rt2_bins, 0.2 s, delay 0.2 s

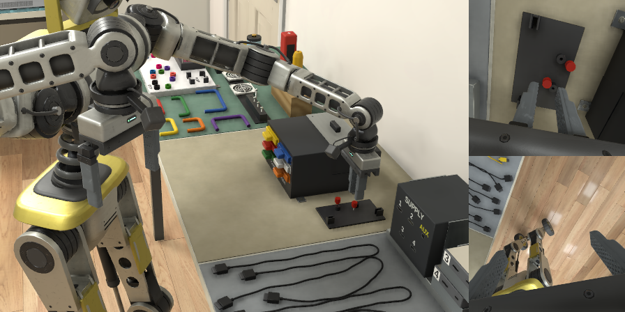R 290 -350 413, 0 0 -100, -29 -96 0, 110. L 566 278 61, 0 0 -100, -55 83 0, 24. Base. Camera 691 -1079 931, -26 82 -50, 95 31 1

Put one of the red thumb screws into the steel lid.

0 128 128 128 128 128 128 0 128 128 117 128 128 128 199 128 128 128
